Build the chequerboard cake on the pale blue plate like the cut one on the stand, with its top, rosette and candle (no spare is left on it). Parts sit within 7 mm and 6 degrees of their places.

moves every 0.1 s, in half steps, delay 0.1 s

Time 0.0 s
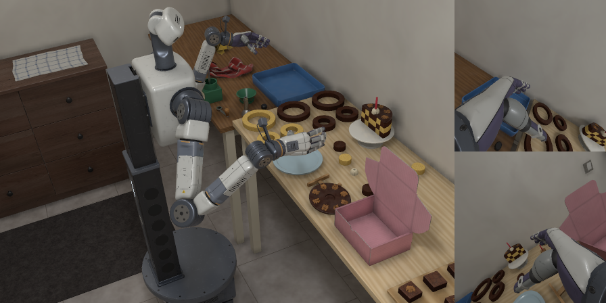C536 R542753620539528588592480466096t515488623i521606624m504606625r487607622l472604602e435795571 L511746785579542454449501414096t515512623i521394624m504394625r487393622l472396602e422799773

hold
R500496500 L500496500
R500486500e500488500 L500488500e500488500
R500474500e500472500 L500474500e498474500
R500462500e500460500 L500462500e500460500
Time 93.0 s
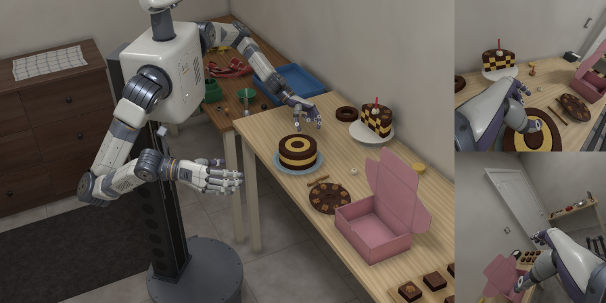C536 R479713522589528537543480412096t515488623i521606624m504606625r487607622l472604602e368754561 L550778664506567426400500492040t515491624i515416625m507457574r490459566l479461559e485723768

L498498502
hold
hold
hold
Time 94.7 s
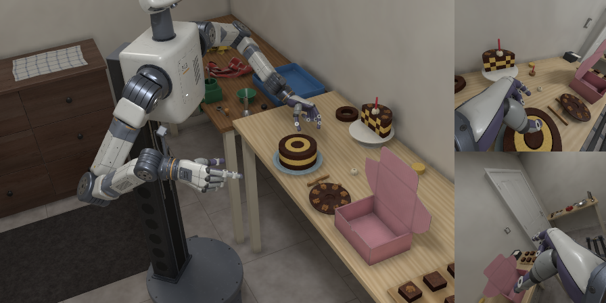C536 R478712523589527537543480412072t515488623i515606624m506544574r490540566l479539560e368755562 L550778665506567426400500492040t515491624i515416625m507457574r490459566l479461559e485723769

R510492510520496489500e504502498
R514488512525494485500e506504500
R517484515533492483500e510506500
R519480515539490481500e514508500
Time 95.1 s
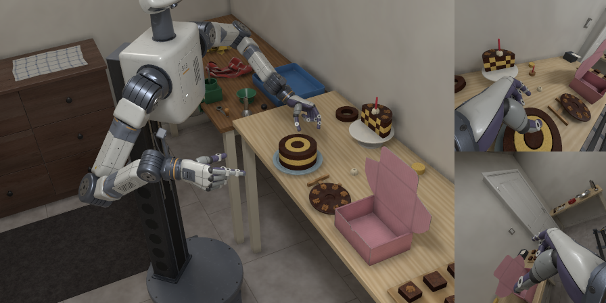C536 R480710525589515543544489411072t515488623i515606624m506544574r490540566l478539560e369755561 L549778665506567426400500492040t515491624i515416625m507457574r490459566l479461559e485723769

R519478515545488478500e516510501
R521476515553488476500e518512501
R523474515559486474500e520512499
R523472515565482472500e522514499
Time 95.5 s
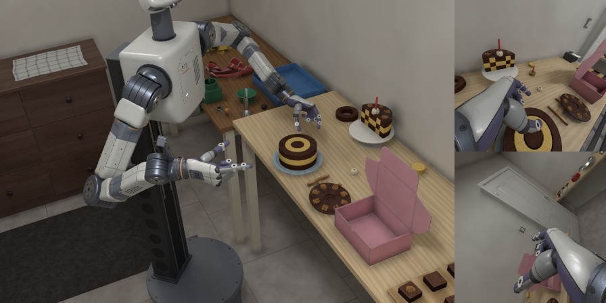C536 R485704529585481550553514416072t515488623i515606624m506544574r490540566l478539560e374758561 L549778665506567426400500492040t515491624i515416625m507457574r490459566l479461559e485723769

R522472511571478472500e524512499
R522472507577474473500e528514499
R524474505583472473500e530514499
R526476501589468473500e532514499
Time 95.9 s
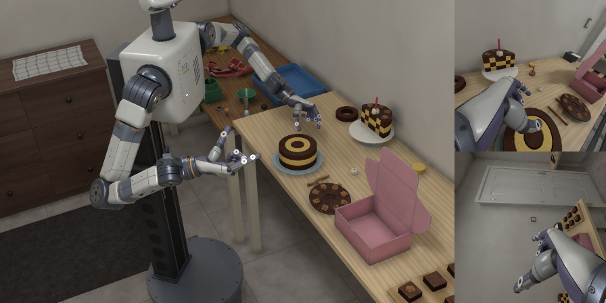C536 R488697531571445544568537436072t515488623i515606624m506544574r490540566l478539560e378760561 L550778665506567426400500492040t515491624i515416625m507457574r490459566l479461559e485723769

R528482499595464473500e534514501
R530488495599462475500e536514501
R536496493601458476500e538514499
R542502495605454476500
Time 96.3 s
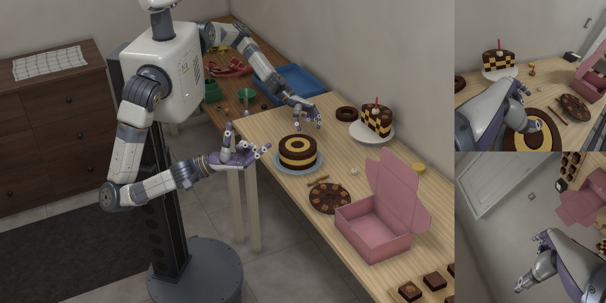C536 R493692529550414509586548487072t515488623i515606624m506544574r490540566l478539560e385763561 L550778665506567426400500492040t515491624i515416625m507457574r490459566l479461559e485723769

R548510496609450478500
R554520502611446480500
R560528510611444482500
R567534518614442484500
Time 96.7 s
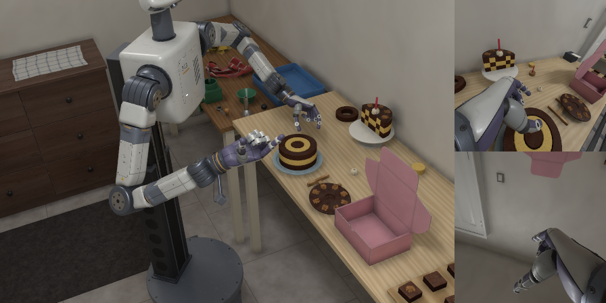C536 R503694527542420457586519547072t515488623i515606624m506544574r490540566l478539560e393765560 L550778665506567426400500492040t515491624i515416625m507457574r490459566l479461559e485723769

R571540528616440486500
R575544539616438488500
R580548553618438490500e550506502
R578548567616440494500e548502496
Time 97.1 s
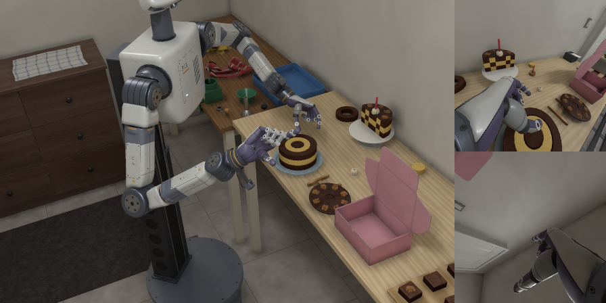C536 R518704531561466429557457570072t515488623i515606624m506544574r490540566l478539560e403767561 L549778665506567426400500492040t515491624i515416625m507457574r490459566l479461559e485723769

R577548579616442498500e546500494
R573548588616444502500e546500496
R567550588614450506500e546498496
R559552584614458512500e542498497
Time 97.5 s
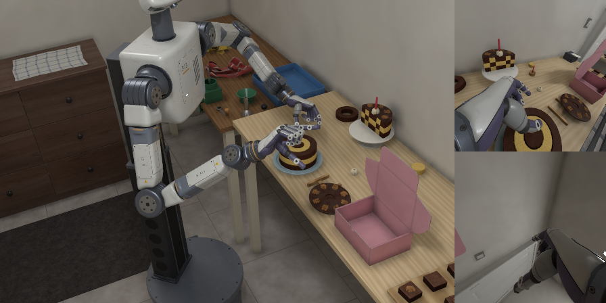C536 R538717550589522460532408522072t515488623i515606624m506544574r490540566l478539560e416768561 L549778665506567426400500492040t515491624i515416625m507457574r490459566l479461559e485723769

R551558574613468518500e540496499
R542564563611480526500e538496501
R534572547607494532500e538496501
R525578539601504537500e536496501
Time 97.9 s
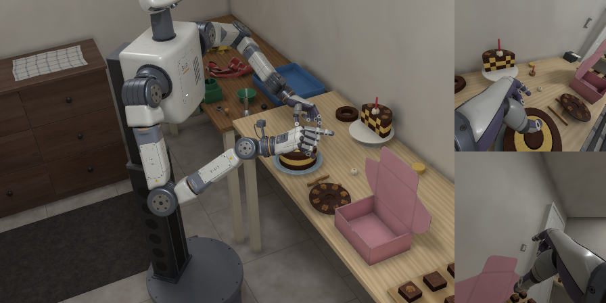C536 R548731567587548508546423456072t515488623i515606624m506544574r490540566l478539560e424768561 L550778665506567426400500492040t515491624i515416625m507457574r490459566l479461559e485723769

R515580533593512539500e534494501
R509580532587518541500e534494503
R505578528584524545500e538492501
R503580524578528547500e542490499
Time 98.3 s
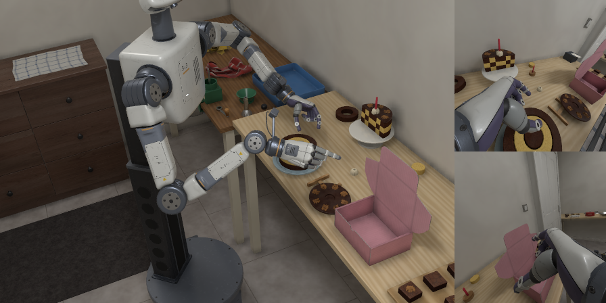C536 R551746574576555533554474420072t515488623i515606624m506544574r490540566l478539560e429767562 L550778665506567426400500492040t515491624i515416625m507457574r490459566l479461559e485723769

R501580516572530550500e544486496
R498580510570532554500e546484494
R494570506564534554500e546480492
R488560506558534554500e546478492
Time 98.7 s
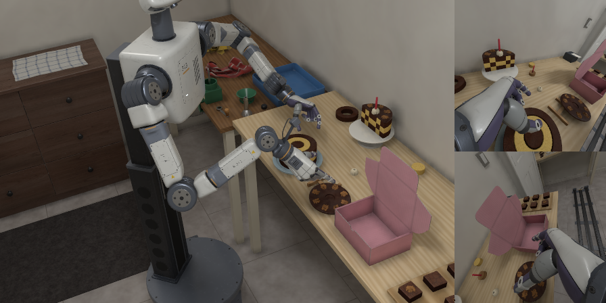C536 R550763579565557549533537413072t515488623i515606624m506544574r490540566l478539560e437764562 L550778665506567426400500492040t515491624i515416625m507457574r490459566l479461559e485723769

R484548507548532550500e544478492
R482536507542530549500e540480493
R480526507536526545500e538480493
R480518507529524541500e534480493
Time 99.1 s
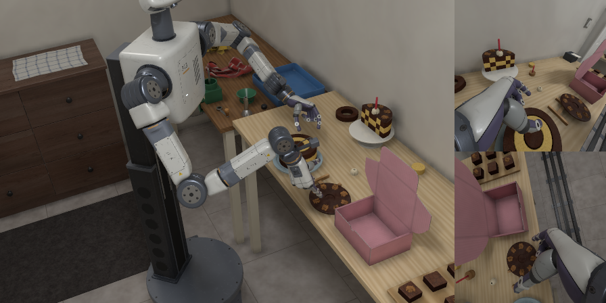C536 R547774580557560557493572431072t515488623i515606624m506544574r490540566l478539560e446760560 L549778665506567426400500492040t515491624i515416625m507457574r490459566l479461559e485723769

R480512505525520537500e528482495
R482506505519516533500e526484497
R482502505515514529500e522486497
R486500504513510524500e516488497
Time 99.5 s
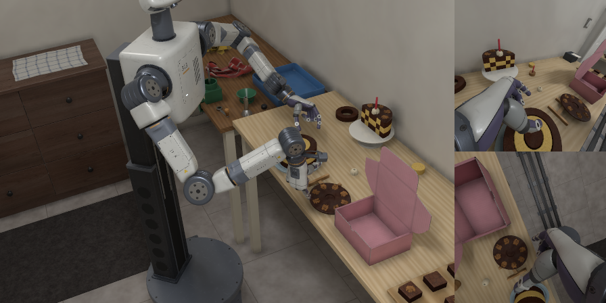C536 R542777582549563560463578449072t515488623i515606624m506544574r490540566l478539560e452757559 L550778665506567426400500492040t515491624i515416625m507457574r490459566l479461559e485723769

R488500504511508518500e512490498
R492500502506506512500e508494498
R496500500502502508500
R498500500
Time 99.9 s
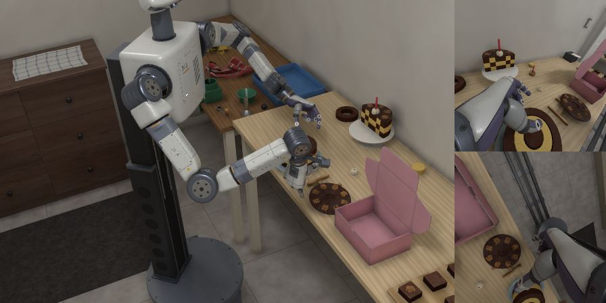C536 R540777583544565562449575457072t515488623i515606624m506544574r490540566l478539560e455755559 L550778665506567426400500492040t515491624i515416625m507457574r490459566l479461559e485723769

R500500500500500500500
hold
R500498500
hold
R504506500t500511501i500489501 L504502492502502500500t500490500i500505500
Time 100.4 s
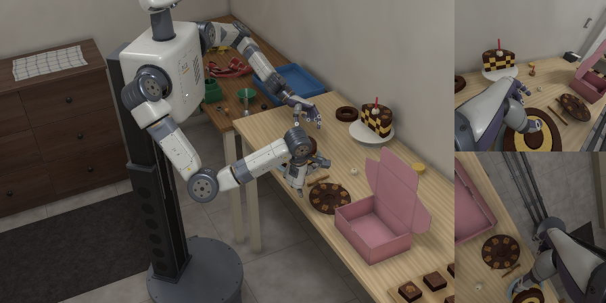C536 R539777583544565562448574458072t515488623i515606624m506544574r490540566l478539560e455755559 L549778665506567426400500492040t515491624i515416625m507457574r490459566l479461559e485723769

R508520500 L513506478504506500500
R514540500t500514501i500487501 L525512457506514500500t500496500i500505500
R520560499t500512500i500487500e500496494 L536518439512520502500t500497500i500505500
R524572497t500513500i500487500e502492488 L542520429516526501500i500505500
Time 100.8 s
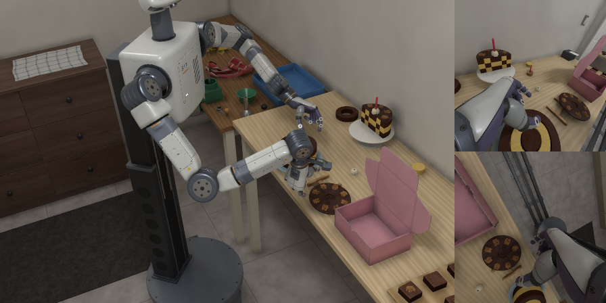C536 R541781583544565562448574458054t515499624i515593625m506544574r490540566l478539560e455755559 L552779660503569428400501497029t515483624i515421625m507457574r490459566l479461559e489725765

R524574495t500512500i500488500e506496498 L542522429518530501500
R520566495t500512500i500495500 L538522433518530501500
R516548499t500503500i500495500 L534520437516530499500t500496499i500505499m500500499r500500499
R510528502t500502500i500496500 L534522439516530499500t500499500i500501500m499500500r500501500
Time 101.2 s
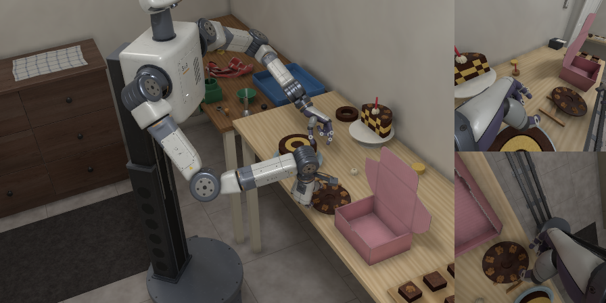C536 R546796582543565562448574458032t515515625i515579625m506544574r490540566l478539560e456754559 L559785646488577438401498517025t515481624i515425625m507457574r490459566l479461559e505727753

Rt500502500 L534526439518532501500i500499500
R500502498t500500499i500499500 L534530437518530501500m500500501r500500501
Rt500509499i500491499m500500498r500500499l501501499 L534532437518530499500
Rt500501500i499500500m500500499r499500500l501500500 L536538435518530499500
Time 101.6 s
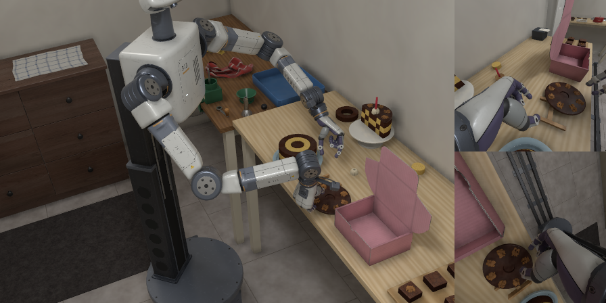C536 R547799582544565562448574458027t515517624i516575625m506544574r490540566l478539560e457754560 L567791632474585453409494540024t515480624i515426625m506457574r490460566l479461559e522725732

Rt501509499i501492499m500500499r500500499l500500499 L538542433516528499500
Rt500498500i500504500m500500501r500500501l500500501 L530542441512522500500
L522536455508514500500
L513522474504508500500
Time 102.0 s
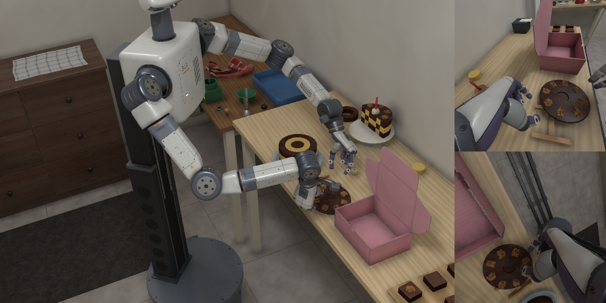C536 R547799582544565562448574458018t516524624i516570625m506544573r490540565l479539559e457754560 L573799620467588467417489554024t515480624i515425625m506457574r490460566l479461559e527726716

Rt500498501 L506510490
hold
L500500502
hold
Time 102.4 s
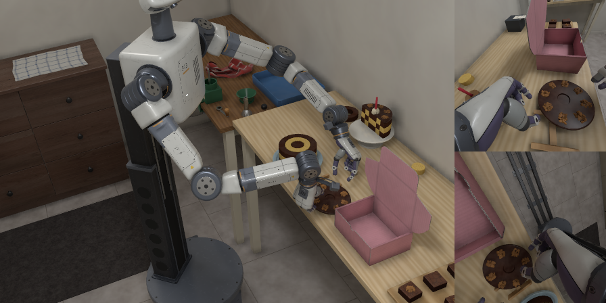C536 R547799582544565562448574458025t515519625i515575625m506544574r490540566l479539560e457754560 L575802617466589469419488557024t515480624i515425625m506457574r490460566l479461559e527728710

R502502500 L500502500
R506508502500498500500 L496508500500498500500
R510516504500496500500 L490516498500494500500e500498502
R512528504500492500500 L484526499502490500500
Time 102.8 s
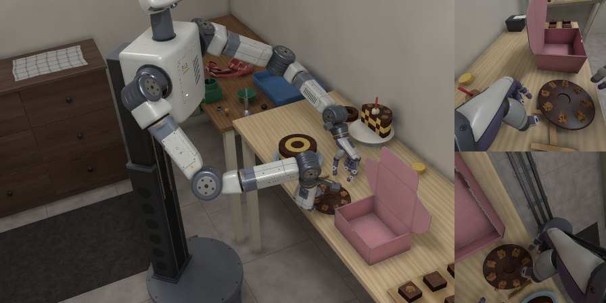C536 R548800582543565562449574457025t515519625i515575625m506544574r490540566l479539560e458754561 L574803617466589469418488556024t515480624i515425625m506457574r490460566l479461559e527728710

R512536504502488500500 L486534500502488500500
R510534502502490498500 L490534500500490500500
R506526500500494500500 L494526500500494498500
R500514500 L498514500
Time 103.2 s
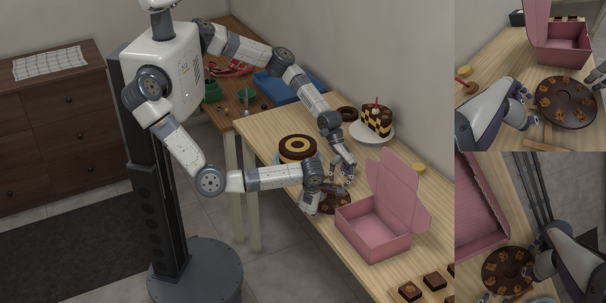C536 R550806583539565566452575455025t515519625i515575625m506544574r490540566l479539560e460753562 L572809617468589467415488551024t515480624i515425625m506457574r490460566l479461559e526730710

R500504502500498500500
hold
R500500500
hold
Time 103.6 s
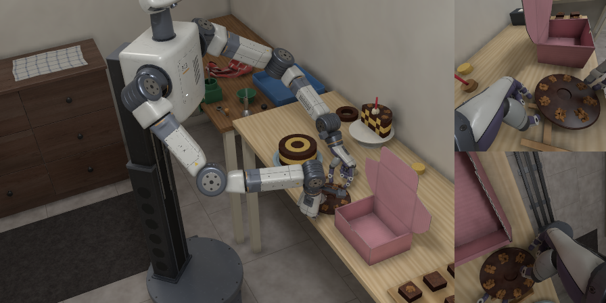C536 R550808583538565566452575454025t515519625i515574625m506544574r490540566l479539560e461753563 L571810617469589467414489550024t515480624i515425625m506457574r490460566l479461559e526731709

hold
hold
L500500498
hold
L500500498
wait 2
R504500506 L498500494
R508500512 L494500488
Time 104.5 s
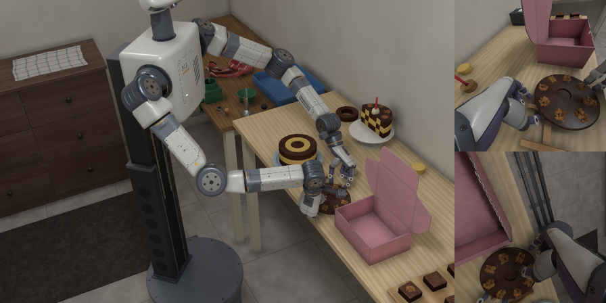C536 R550808583538565566452575454025t515519625i515574625m506544574r490540566l479539560e461753563 L571810616469589467414489550024t515480624i515425625m506457574r490460566l479461559e526731709

R510500514 L494500488
R508500510 L494502492
R506498508 L496500494t501501500
R504496506i500499501 L496498494i500501500
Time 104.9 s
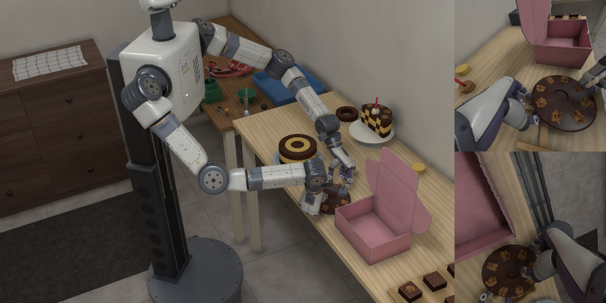C536 R551808585538565566452575454026t515519625i515576625m506544574r490540566l479539560e463752564 L570810615470590467414489550025t514480624i515425625m506457574r490460566l479461559e526731708

R504492506 L498490494
R502484506i500496501 L498482496t502500500
R500470508 L496470502t503500500i501502500
R498458514i500492500 L492460508
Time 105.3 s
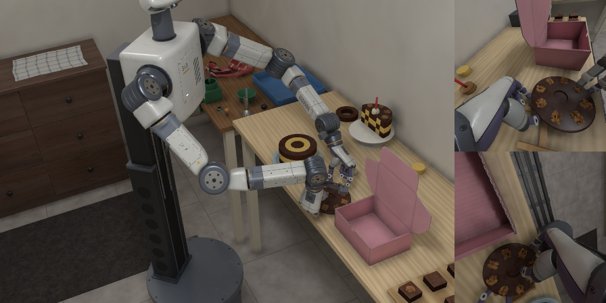C536 R551806585538565566452574454027t515519625i515580626m506544574r490540566l479539560e463752564 L570808615470590468414489550025t513481624i514425625m506457574r490460566l479461559e526730709

R495454522i500492499 L489454516
R493454530i501491499e496498488 L487456522t503500500e505472540
R489460538i501490498e497494482 L485460531
R489464542l500500499e498498490 L483466535t504500500
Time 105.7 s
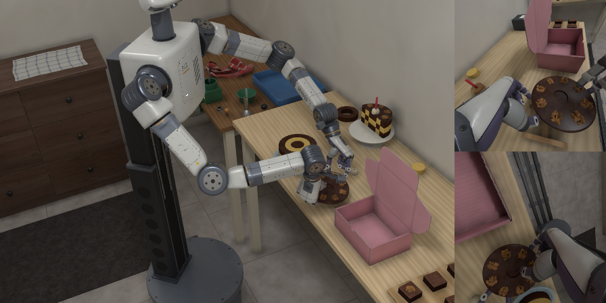C536 R550797590538565565452574454026t515519625i515577626m506544574r490540566l479539560e462752563 L569799619470590468414489550025t514481624i515425625m506457574r490460566l479461559e527726716

R488470546i501491499e496504504 L481472537
R486474549i501492499 L481474539i501502500
R486476553i501492499 L479476541t504500501
R486478553 L477480543
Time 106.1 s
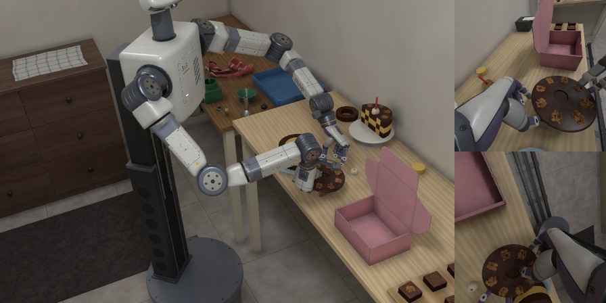C536 R547792598538565565452574454025t515519625i515575625m506544574r490540566l478539559e461752562 L566794628470590468414489549025t514481624i515425625m506457574r490460566l479461559e526721725

R486482553i501492499 L477484543
R486484555 L477486543
R486486555502496498500 L476486545498496500500t504499500i501502501
R490486552500490496500 L474488547498492500500
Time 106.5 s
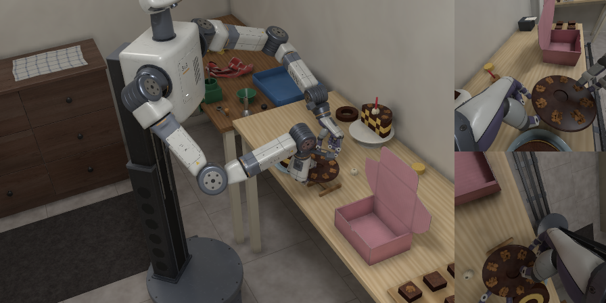C536 R543788608538565565452574454025t515519625i515575625m506544574r490540566l478539559e460754566 L563791638470590468414489549025t515481625i515425625m506457574r490460566l479461559e523718736

R492488550500486496500i500491499e510492504 L470490549496486498500
R496488548500482496500e518484493 L466492547496482498500
R497490542498480494500e518486497 L465494543496480498500i501503499
R497492542498478494500e516490507 L465496541496480498500
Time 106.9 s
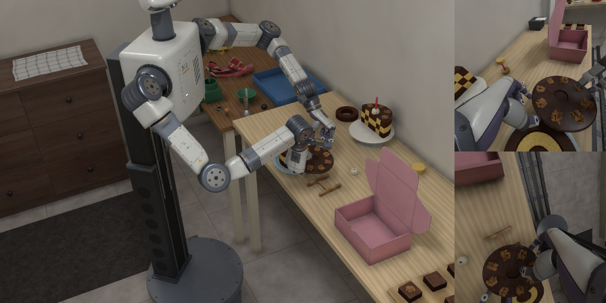C536 R541786618531566568460574447025t515519625i514575625m506544574r490540566l478539559e463753567 L557789650476590462408491538025t515481625i515426626m506457574r490460566l479461559e514717749

R499490542498478494500 L467496539496480496500t504499499
R499492540500478496500i501491499 L467498537496480496500
R499494540500478496500 L467498535496482496500
R499494540500478496500e520486505 L467498535494480496500
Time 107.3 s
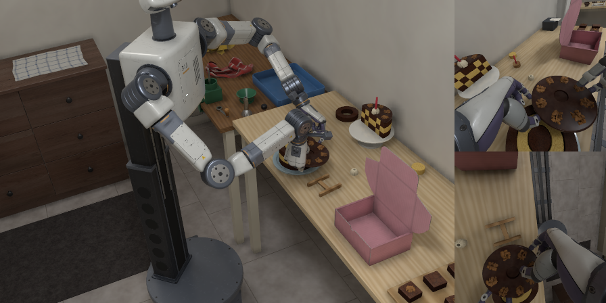C536 R540785625523567571470574440025t515519625i515575625m506544574r490540566l478539559e466751569 L551788658485589458403495524025t515481624i515426625m506457574r490460566l479461559e506716758

R499494540498478494500e524478499 L469498533494480496500
R499494540498480494500e522482503 L469498533496480496500
R499494542500478496500 L469500533496480496500t504498501
R498496544500478496500i502491499 L467502535496480496500
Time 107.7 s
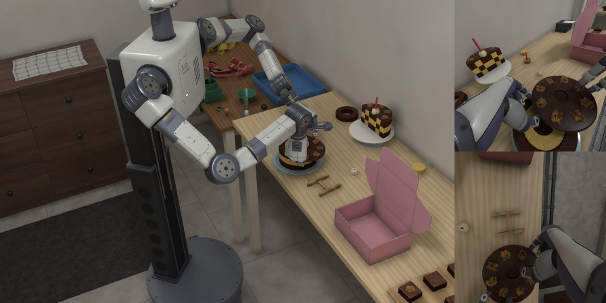C536 R540785630515568572480573435025t515519625i515574625m506544574r490540566l478539559e469748569 L546788665493589454401498512025t515481624i515426625m506457574r490460566l479461559e500715763

R498496548498478496500 L467500535494480496500
R496498550498480494500 L465502537494480496500
R496500552500480496500 L467504537496482496500i501502499
R494502552500482496500i500491499 L469504537496486498500
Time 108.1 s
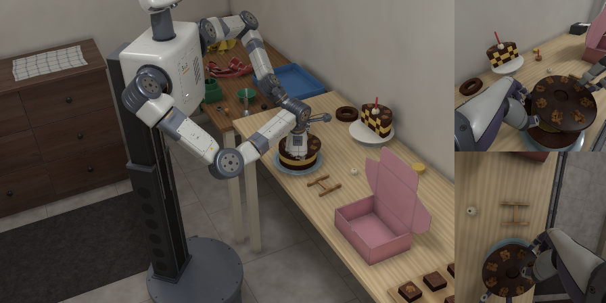C536 R539784639507570571492572431025t515519625i516574625m506544574r490540566l478539559e472747573 L540789674502587451400501497025t515481625i515426625m506457574r490460566l479461559e494712768

R494502544e511492518 L479504529498492498500
R491500534502496498500e508492508 L487502518498496500500i501502500
R495500522 L492502506
R496500514
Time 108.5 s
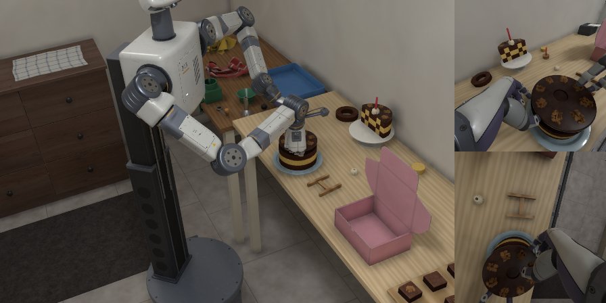C536 R538785645503570571497571430025t515519625i515575625m506544574r490540566l478539559e474745576 L537790681506587451400501491025t515481625i515425625m506457574r490460566l479461559e490708771

Lt505498500
L500498494
Li501503501
R498500510 L498500494
R496504510e504496498 L498504496t505498499
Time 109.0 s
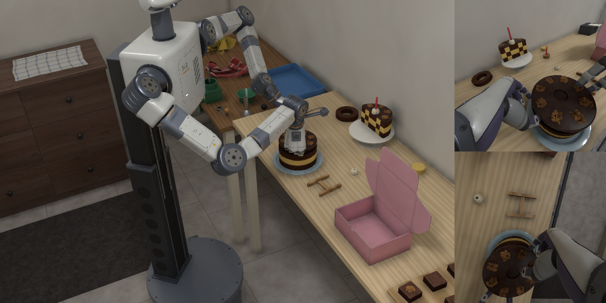C536 R538785645503570571497571430025t515519625i515575626m506544574r490540566l478539559e475745576 L537790681506587451400501491025t515481625i515425626m506457574r490460566l479461559e490708772

R496508510e506492494 L498508496
R496510510502498500500e506492494 L498512494
R498512508i501490498e504496498 L498512492i501503499
R498510508 L498510492
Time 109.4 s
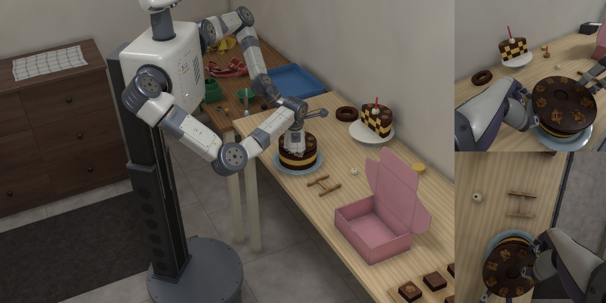C536 R538787646503570571497571430025t515519625i515575626m506544574r490540566l478539559e475744575 L537791681506587451400501491025t515480624i515425626m506457574r490460566l479461559e490709772

R498506508 L498506494
L498504494t504499501i501503500
hold
R498500508
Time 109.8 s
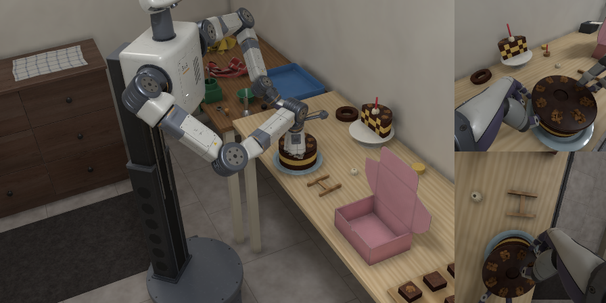C536 R538788646503570571497571430024t515519625i515573625m506544574r490540566l478539559e475744575 L536793681506587451400501491025t515481624i515425625m506457574r490460566l479461559e490710771

hold
Rt500498500i500495500 Lt504500500i501501500
R498500506 L498498496
R498500502i500495500 L498498500t504501500
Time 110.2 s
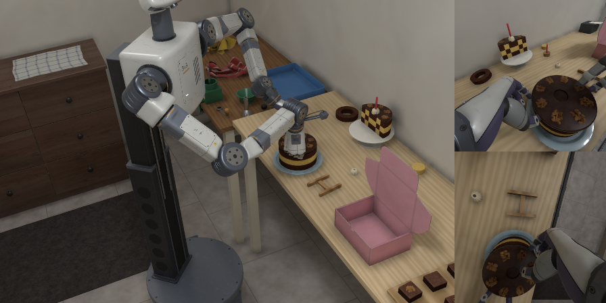C536 R538789646503570571497571430026t515518625i515575625m506544574r490540566l478539559e475744575 L536793681506587451400501491026t515481625i515425626m506457574r490460566l479461559e490710771

R498500498i501495500 L500500504i501500500
R498498494 L500498506
R500492488i500497499 L500492512
R497482478 L504482514i500499500
